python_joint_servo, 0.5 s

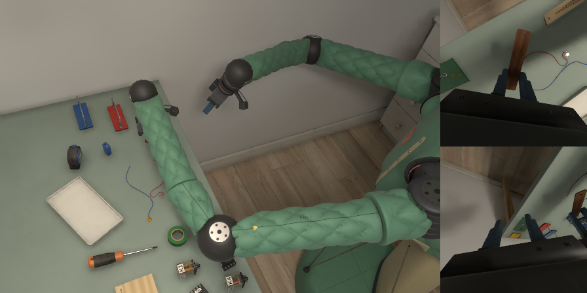R joints 73 21 -67 105 -127 102 75, 799 57 944, 41 2 -91, 5 100 4, 47. L joints 80 37 -74 78 -94 102 -127, 908 251 894, -13 -3 -99, -22 98 0, 24. Torso joints 571. Camera 390 992 1988, 22 -59 -78, -89 -44 8
right.servo_j([1.272, 0.366, -1.171, 1.825, -2.211, 1.777, 1.307])
right.gripper.move(0.047)
left.servo_j([1.390, 0.649, -1.287, 1.368, -1.648, 1.786, -2.219])
left.gripper.move(0.024)
torso.move(0.571)

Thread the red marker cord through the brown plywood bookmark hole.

right.servo_j([1.306, 0.116, -1.263, 1.530, -2.283, 1.782, 1.472])
left.servo_j([1.385, 0.763, -1.237, 1.363, -1.625, 1.772, -1.826])
left.gripper.move(0.018)
